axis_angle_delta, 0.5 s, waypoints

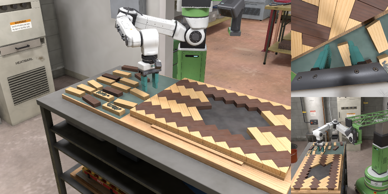R 707 -188 93, 1 0 -100, 68 -74 0, 46. Base. Camera 1833 -21 618, -88 -15 -45, -16 99 -2

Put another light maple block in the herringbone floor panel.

position: -4.1 -5.5 -1.8; rotation: -0.02 0.04 1.00 7.4
base: 0.0 0.0 0.0
